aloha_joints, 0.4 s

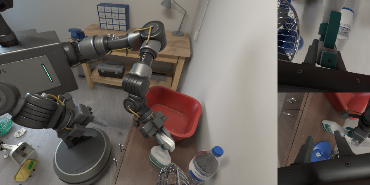R joints 125 -5 -118 95 -20 16 -149, 479 183 332, 7 59 -80, 5 80 59, 46. L joints -63 132 48 117 -50 -52 164, 637 398 262, 82 24 -51, -28 96 0, 24. Torso joints 757. Camera 776 166 767, -61 39 -69, 53 85 1
[-1.100, 2.303, 0.836, 2.046, -0.873, -0.903, 2.870, 0.22, 2.190, -0.088, -2.052, 1.667, -0.349, 0.271, -2.600, 0.41, 0.757]

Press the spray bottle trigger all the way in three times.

[-0.895, 2.284, 0.870, 2.084, -1.001, -0.733, 2.891, 0.00, 2.056, -0.097, -1.987, 1.612, -0.205, 0.060, -2.634, 0.23, 0.757]
